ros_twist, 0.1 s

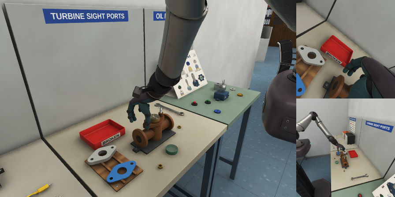R 524 104 148, 0 0 -100, 100 -8 0, 61, tips 15 10 125, 23 85 125, 6 85 125, -10 40 65, -22 39 59. Base. Camera 121 543 505, 58 -71 -40, -78 -63 -1

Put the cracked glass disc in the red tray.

twist: {linear: {x: 0.041, y: -0.214, z: 0.051}, angular: {x: 0.00, y: 0.00, z: 0.00}}
gripper: {position: 0.066}
thumb: {thumb_x: 0.000, thumb_y: 0.000, thumb_z: 0.000}
index: {index_x: 0.000, index_y: 0.000, index_z: 0.000}
middle: {middle_x: 0.000, middle_y: 0.000, middle_z: 0.000}
ring: {ring_x: 0.000, ring_y: 0.000, ring_z: 0.000}
little: {little_x: 0.000, little_y: 0.000, little_z: 0.000}
cmd_vel: {linear: {x: 0.000, y: 0.000}, angular: {z: 0.00}}
